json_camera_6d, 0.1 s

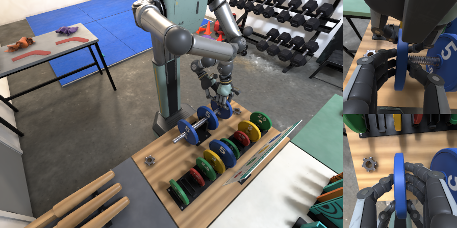R 318 -56 963, 22 76 61, -79 51 -36, 13, tips 0 -16 144, 23 16 147, 0 16 146, -23 15 146. L 280 -94 1001, 54 84 -2, -79 50 -36, 13, tips 0 18 144, 23 -13 146, 0 -13 146, -23 -13 146. Base. Camera 866, -5 -63 -77
{"right": {"position": [0.318, -0.056, 0.963], "rotation": [0.579, 0.400, -0.710, -0.786, 0.506, -0.356], "gripper": 0.013, "thumb": [0.000, -0.016, 0.144], "index": [0.023, 0.016, 0.147], "middle": [0.000, 0.016, 0.146], "ring": [-0.023, 0.015, 0.146]}, "left": {"position": [0.280, -0.094, 1.001], "rotation": [0.295, -0.207, -0.933, -0.790, 0.497, -0.360], "gripper": 0.013, "thumb": [0.000, 0.018, 0.144], "index": [0.023, -0.013, 0.146], "middle": [0.000, -0.013, 0.146], "ring": [-0.023, -0.013, 0.146]}, "base": [0.000, 0.000, 0.000]}

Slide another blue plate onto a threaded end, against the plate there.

{"right": {"position": [0.316, -0.055, 0.962], "rotation": [0.582, 0.398, -0.709, -0.784, 0.507, -0.359], "gripper": 0.000, "thumb": [0.000, 0.007, 0.133], "index": [0.023, 0.001, 0.141], "middle": [0.000, 0.004, 0.142], "ring": [-0.023, 0.002, 0.141]}, "left": {"position": [0.278, -0.094, 0.998], "rotation": [0.294, -0.213, -0.932, -0.789, 0.496, -0.362], "gripper": 0.000, "thumb": [0.000, -0.005, 0.133], "index": [0.023, 0.000, 0.141], "middle": [0.000, 0.000, 0.141], "ring": [-0.023, -0.001, 0.141]}, "base": [0.000, 0.000, 0.000]}
